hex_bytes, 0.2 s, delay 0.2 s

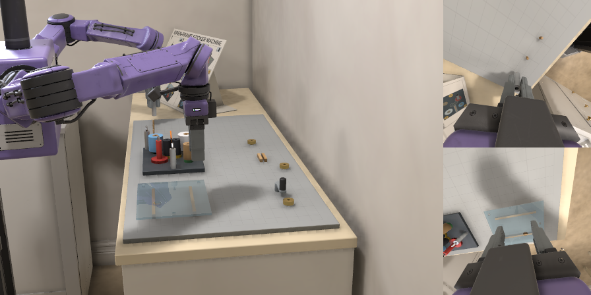R -64 430 1260, 1 100 0, 12 0 -99, 58. L -236 484 1912, 1 100 0, -89 0 -46, 15. Base. Camera 574, -1 32 95, 100 2 0

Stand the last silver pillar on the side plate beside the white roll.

80080080080080080062CABD78174580A7FC9A2EB2800800800
